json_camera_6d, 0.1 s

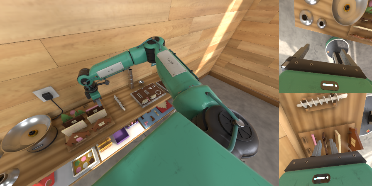R -272 66 626, 0 70 71, 60 57 -57, 28. L -539 205 195, 0 70 71, 78 -45 44, 110. Base. Camera 599, 0 -70 -71
{"right": {"position": [-0.272, 0.066, 0.626], "rotation": [0.802, -0.426, 0.419, 0.598, 0.568, -0.566], "gripper": 0.028}, "left": {"position": [-0.539, 0.205, 0.195], "rotation": [-0.631, -0.553, 0.544, 0.776, -0.450, 0.442], "gripper": 0.110}, "base": [0.000, 0.000, 0.000]}

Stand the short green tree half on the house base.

{"right": {"position": [-0.325, 0.075, 0.618], "rotation": [0.801, -0.425, 0.421, 0.598, 0.570, -0.564], "gripper": 0.028}, "left": {"position": [-0.539, 0.205, 0.195], "rotation": [-0.631, -0.553, 0.545, 0.776, -0.450, 0.442], "gripper": 0.110}, "base": [0.000, 0.000, 0.000]}
